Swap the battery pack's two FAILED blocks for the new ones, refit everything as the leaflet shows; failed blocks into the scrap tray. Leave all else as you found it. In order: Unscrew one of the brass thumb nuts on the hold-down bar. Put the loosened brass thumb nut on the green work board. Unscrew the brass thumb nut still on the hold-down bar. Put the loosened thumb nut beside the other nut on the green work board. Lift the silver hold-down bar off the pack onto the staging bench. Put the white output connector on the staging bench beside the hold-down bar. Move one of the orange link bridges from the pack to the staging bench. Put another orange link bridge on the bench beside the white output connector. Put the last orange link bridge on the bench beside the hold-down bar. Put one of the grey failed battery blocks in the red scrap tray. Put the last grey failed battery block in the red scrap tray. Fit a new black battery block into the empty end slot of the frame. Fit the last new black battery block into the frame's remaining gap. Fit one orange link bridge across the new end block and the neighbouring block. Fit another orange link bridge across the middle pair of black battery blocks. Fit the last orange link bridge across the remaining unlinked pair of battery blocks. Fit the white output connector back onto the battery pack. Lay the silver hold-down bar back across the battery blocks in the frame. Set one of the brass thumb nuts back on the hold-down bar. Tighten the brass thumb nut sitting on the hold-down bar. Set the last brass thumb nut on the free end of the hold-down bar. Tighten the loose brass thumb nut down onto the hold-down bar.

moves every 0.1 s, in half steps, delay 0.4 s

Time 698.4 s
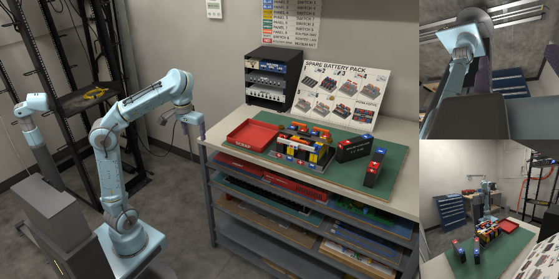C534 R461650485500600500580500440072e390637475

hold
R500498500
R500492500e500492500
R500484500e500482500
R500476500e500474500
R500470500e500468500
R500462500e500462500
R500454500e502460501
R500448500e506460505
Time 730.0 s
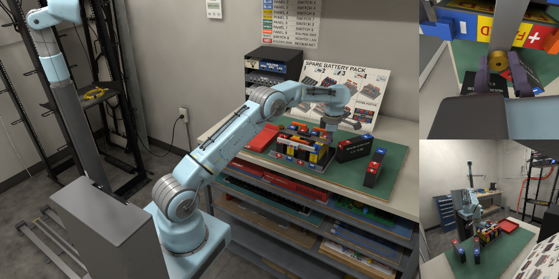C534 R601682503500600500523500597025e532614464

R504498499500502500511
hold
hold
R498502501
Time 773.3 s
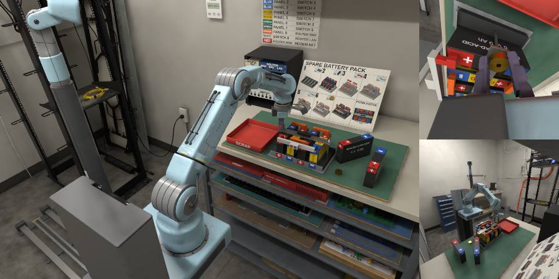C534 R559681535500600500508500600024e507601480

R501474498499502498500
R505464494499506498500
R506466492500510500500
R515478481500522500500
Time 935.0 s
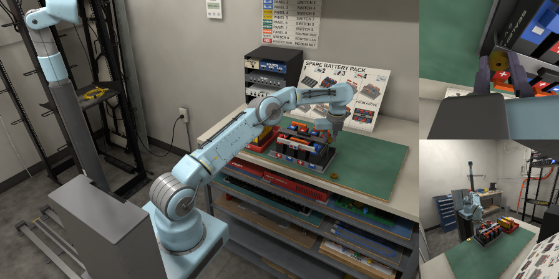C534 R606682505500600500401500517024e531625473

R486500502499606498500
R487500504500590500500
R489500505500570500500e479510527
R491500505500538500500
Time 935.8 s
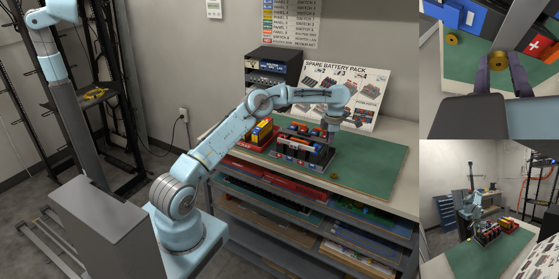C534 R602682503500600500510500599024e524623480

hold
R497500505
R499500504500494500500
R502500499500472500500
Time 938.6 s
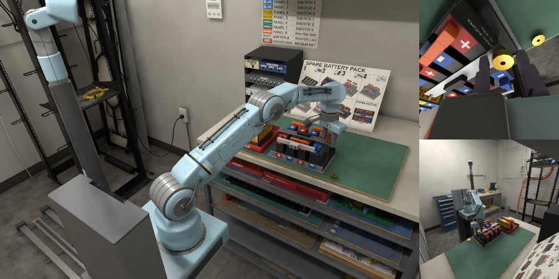C534 R600683509500600500555500417036e531618467

R502500485501392502500
R504500484501396502500
R506502486500398500500
R509500489500400500500
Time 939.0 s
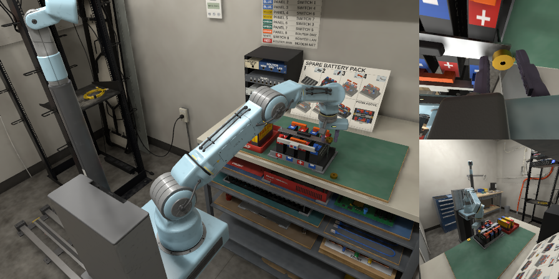C534 R598682507500600500597500474036e532614462

R510500491500402500500
R512500492500410500500
R511500495500422500500
R508500500501448502500
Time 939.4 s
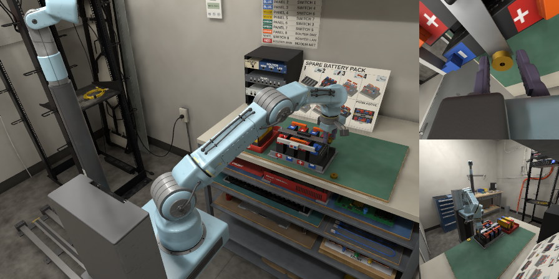C534 R599683504500600500580500560036e535613457

R504502505501476502500
R502500506500494500464
hold
hold
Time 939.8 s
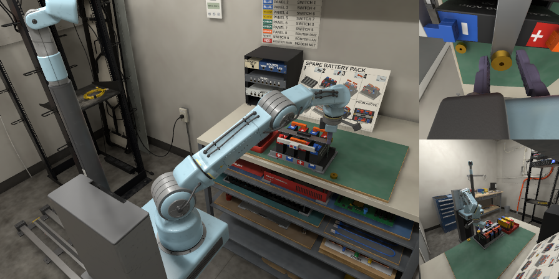C534 R601682502500600500526500597036e537615454

hold
hold
hold
R499500502500516500500
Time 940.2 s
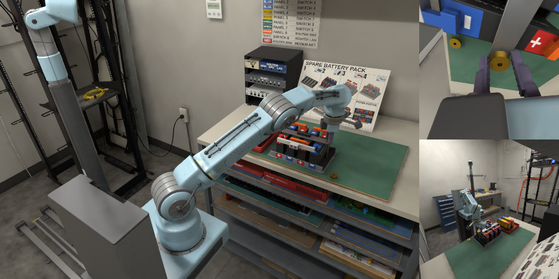C534 R602683503500600500515500599027e538617454

R495500504500542500500
R493500504500566500500
R492500507500584500500
R492500509499596498500
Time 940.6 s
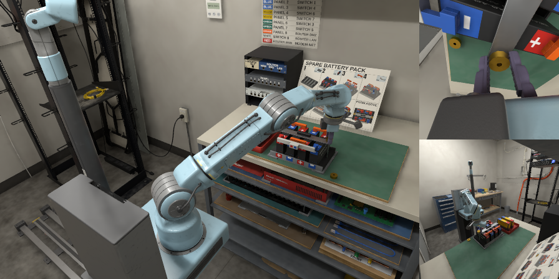C534 R602683503500600500515500599026e538617455

R493500511499600498500
R495500510500600500500
R497500511500604500500
R498500513499606498500
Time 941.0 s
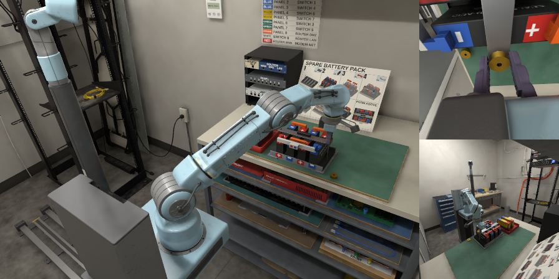C534 R600683503499600500557500582026e536615456

R500500513499606498500
R502500512500608500500
R503500510500610500500
R505500509499612498500
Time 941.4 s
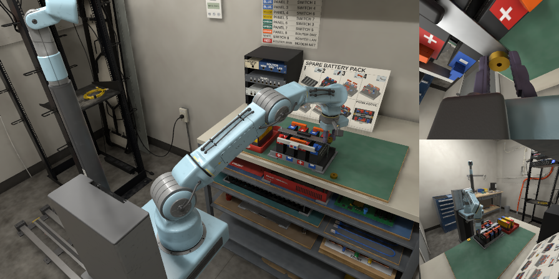C534 R599683505500600500598500519026e534614460

R506500506500612500500
R508500506500612500500
R507500504498612501500
R508500500500612500500
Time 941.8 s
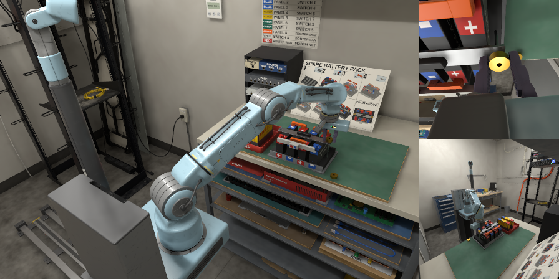C534 R600683508500600500582500442026e532616465

R508500498500614500500
R505500496500610500500
R505500494501610502500
R502500493501608502500
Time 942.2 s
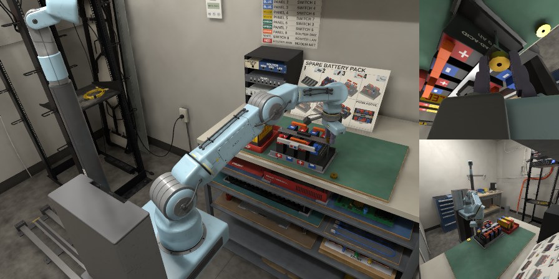C534 R602683509500600500522500402026e532621470

R500500494500608500500
R498500492500610500500
R496500493500608500500
R494500494502606499500
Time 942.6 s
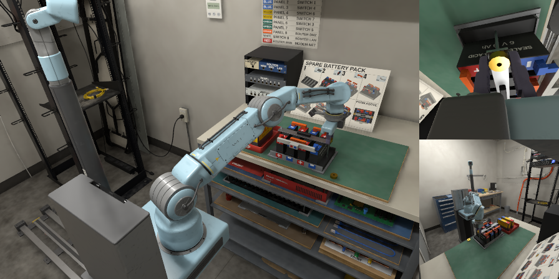C534 R605683508501600500434500425026e532625472

R492500494502608499500
R490500495502608499500
R488500495502608499500
R487500498500608500500
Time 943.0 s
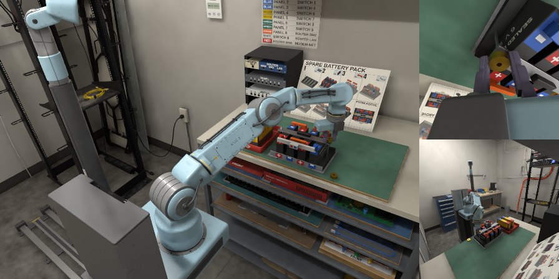C534 R606683506500600499400500497026e531626473

R485500500500610500500
R486500502500608500500
R487500504500592500500
R489500505500570500500
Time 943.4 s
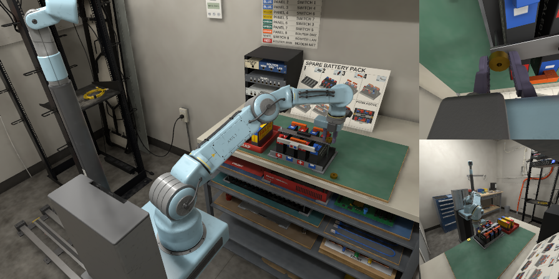C534 R605683503500600500429500570026e528624476

R494500506500540500500
R495500506
hold
hold
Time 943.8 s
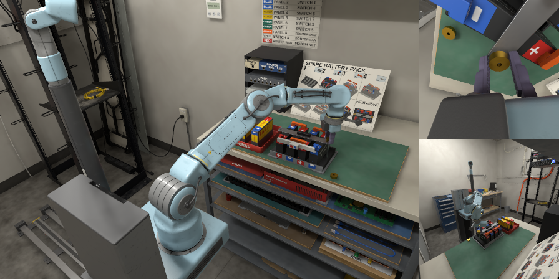C534 R602683502500600500498500600026e524624480

R497500505500498500510
R497500505500498500509
hold
hold
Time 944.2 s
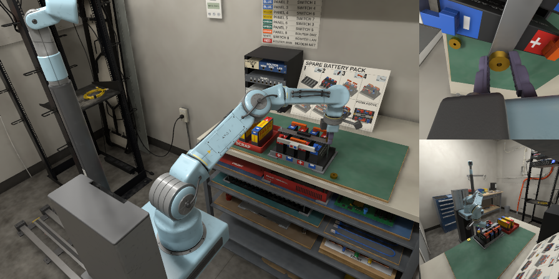C534 R602683502500600500516500599026e523624482

R501500502500484500500
R504500499500458500500
R510500497500430500500
R515500500501404502500
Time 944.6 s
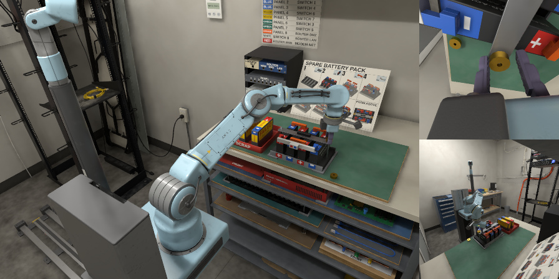C534 R602683502500600500516500599036e523624482

R516500504501390502500
R514500506502390501500
R511500509500392500500
R507500510500392500500
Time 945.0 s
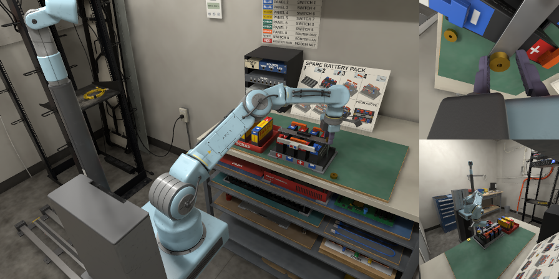C534 R602683502500600499488501599036e524624480

R505502515501392502500
R504500513501394502500
R500502515500394500500
R496500514500394500500
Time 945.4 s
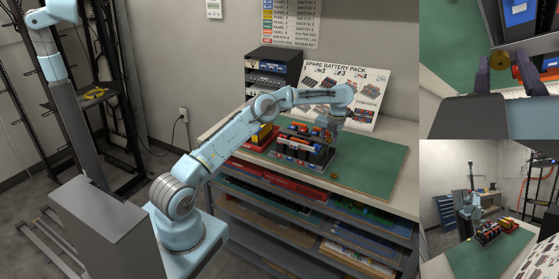C534 R605683503500600500419500559036e529625475

R494498514500392500500
R493500512500394500500
R488500510500394500500
R486500509500392500500
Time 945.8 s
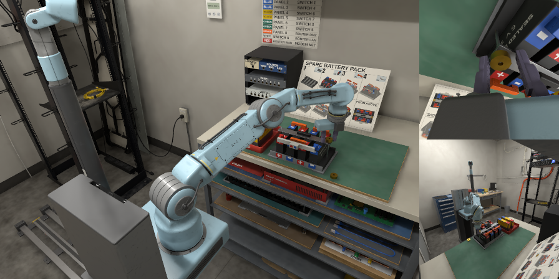C534 R606683507500600500402500482036e532627472

R485500505500388500500
R486500502498390501500
R485500498498388501500
R484500496500386500500
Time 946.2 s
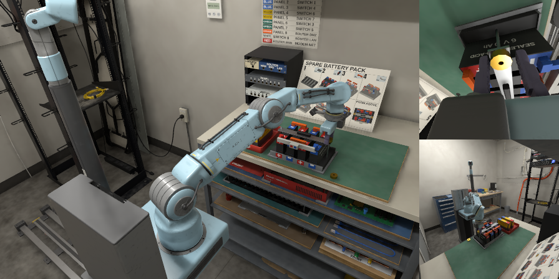C534 R604683509500600500445500416036e532625471

R485500492500388500500
R488498489500388500500
R492500488501390502500
R493500485500394500500
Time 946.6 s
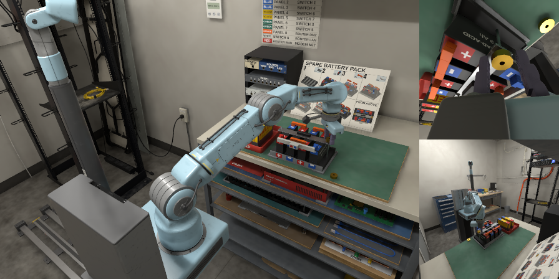C534 R601683510500600500526500403036e531620470

R495500485500394500500
R498498486500394500500
R504500484500396500500
R506502486501396502500
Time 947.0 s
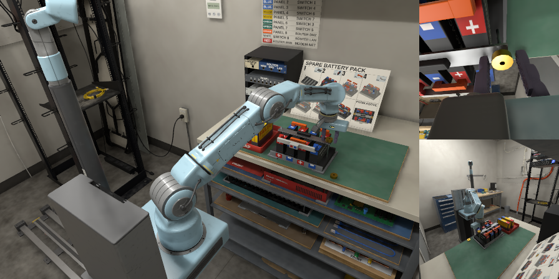C534 R598683508500600500589500455036e532615465

R509500487501398502500
R511500488500398500500
R510500493500404500500
R511500495500418500500
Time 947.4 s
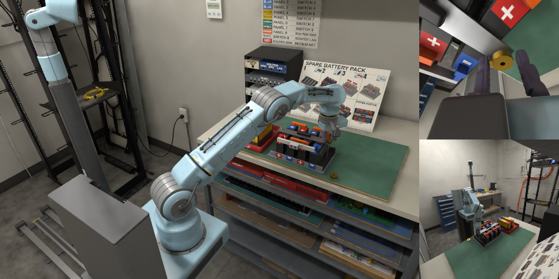C534 R598683505500600500597500524036e533613459

R510500497500434500500
R504500501500462500500
R502500506500486500464
hold
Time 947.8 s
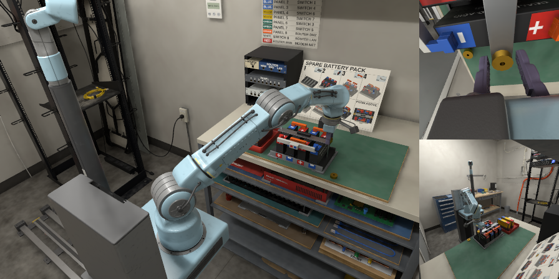C534 R600683502500600500546500589036e537614455

R501500502
hold
hold
hold
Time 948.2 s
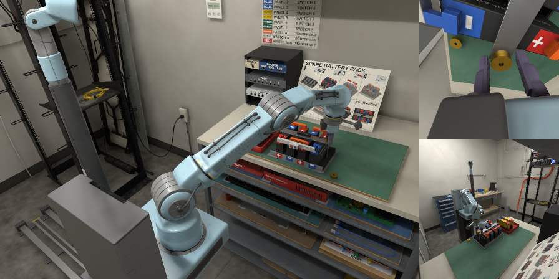C534 R601683502500600500515500599033e538616454

R500500500500506500500
R498500501500528500500
R494500502500554500500
R493500504500578500500
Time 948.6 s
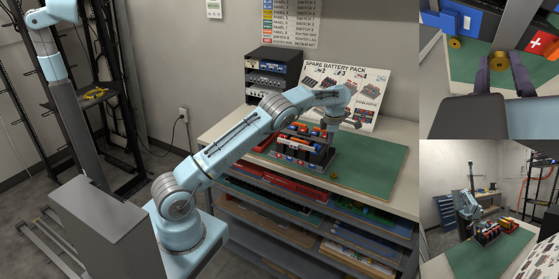C534 R601683503500600500515500599026e538616455

R492500507500594500500
R492500509500602500500
R494500508500602500500
R497500509499604498500
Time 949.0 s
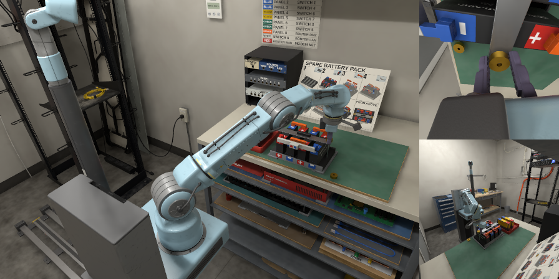C534 R601683503500600500535500594026e537616455

R499500509499606498500
R499500511499606498500
R501500510499608498500
R503500510500608500500
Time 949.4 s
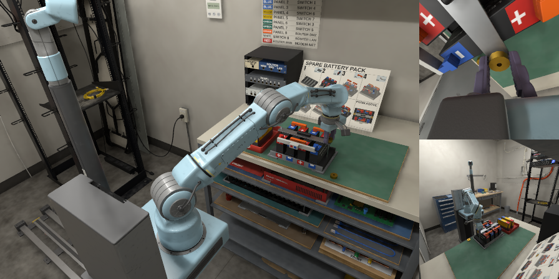C534 R599683505500600500589500545026e534614459

R504500507500610500500
R506500506500612500500
R507500504498614501500
R509500501498614501500
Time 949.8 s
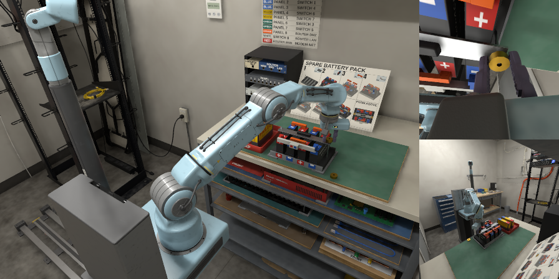C534 R599683507500600500595500468026e532615464

R508500500498612501500
R508500498500612500500
R507500496500612500500
R505500494500610500500
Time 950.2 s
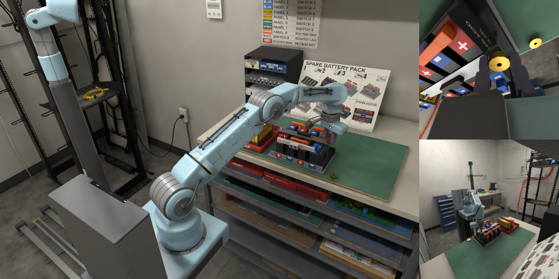C534 R601683509500600501539500408026e531619469

R504500493500606500500
R501500491501608502500
R500500492501608502500
R497500490500608500500
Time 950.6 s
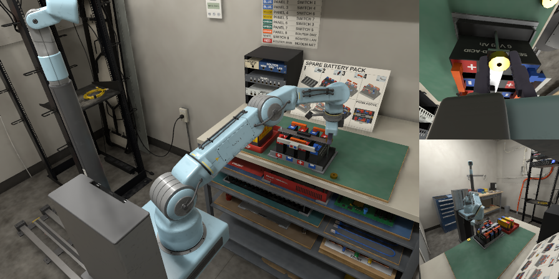C534 R604683509501600500457500410026e532624471

R495500491500608500500
R493500492500606500500
R491500492500606500500
R490500495502608499500
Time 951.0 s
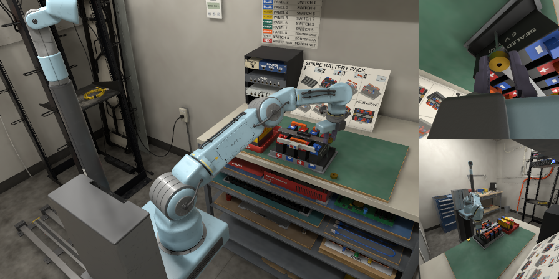C534 R606683507500600500405500469026e532626473

R488500495500608500500
R487500498500608500500
R485500500499610498500
R486500502499598498500
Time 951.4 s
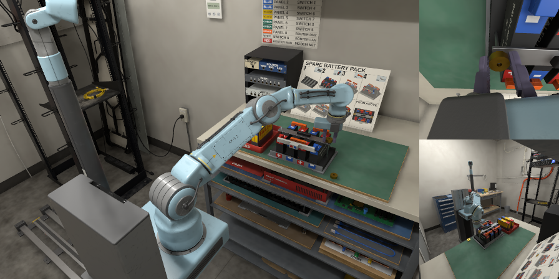C534 R605683504500600500412500547026e530625475

R489500504500580500500
R493500504500552500500
R495500504500522500500
hold
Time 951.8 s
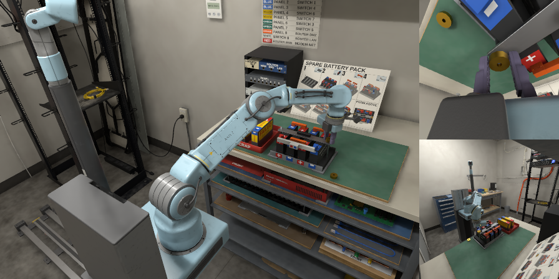C534 R603683502500600500475500597026e525624479

R499500502
R499500502500498500510
R499500502500498500509
hold
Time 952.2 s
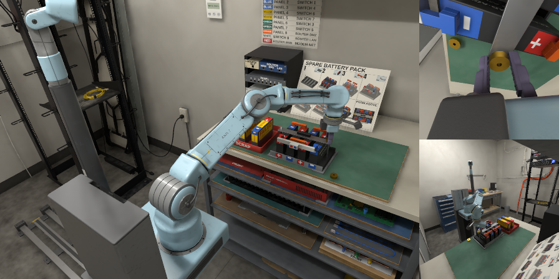C534 R602683502500600500516500599026e523625482

hold
hold
R501500502500482500500
R503500497500454500500
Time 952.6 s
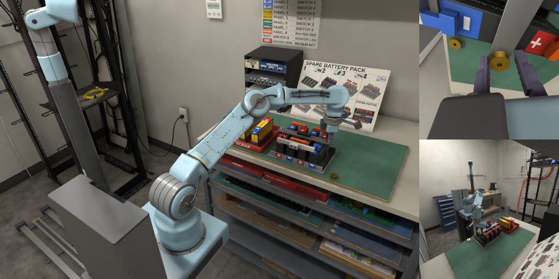C534 R602683502500600500516500599036e523625482

R510500497500426500500
R515500500501402502500
R516500504501390502500
R512500507500386500500
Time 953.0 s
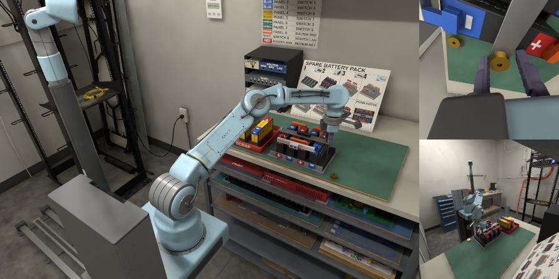C534 R602683502500600500507500600036e523624482

R510500512500390500500
R509500514501390502500
R506502513501394502500
R502502514500394500500
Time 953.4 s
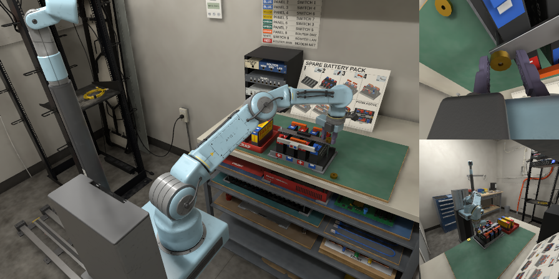C534 R605683502500600500438500578036e527624477

R498500515500394500500
R496500514500392500500
R494500514500392500500
R491500513500394500500
